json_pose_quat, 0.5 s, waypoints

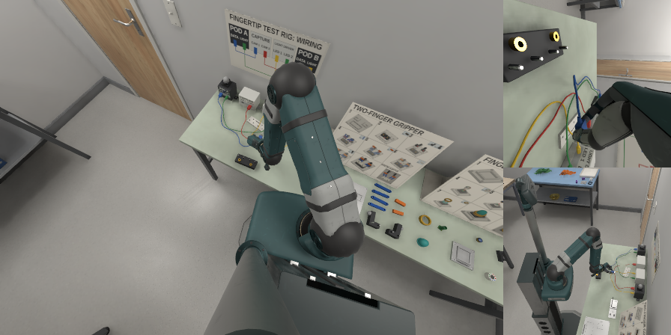R 459 280 89, 71 -11 -70, 15 99 0, 6, tips 16 32 125, 15 60 126, 7 45 62. Base. Camera -6 188 894, 35 10 -93, 27 -96 0
{"arm": {"position": [0.459, 0.280, 0.089], "rotation": [0.387, 0.071, 0.919, -0.031], "gripper": 0.006, "thumb": [0.016, 0.032, 0.125], "index": [0.015, 0.060, 0.126], "middle": [0.007, 0.045, 0.062]}, "base": [0.000, 0.000, 0.000]}

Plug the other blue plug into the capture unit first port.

{"arm": {"position": [0.553, 0.377, 0.111], "rotation": [0.355, 0.072, 0.932, -0.035], "gripper": 0.000, "thumb": [0.019, 0.055, 0.116], "index": [0.020, 0.038, 0.117], "middle": [0.007, 0.045, 0.063]}}
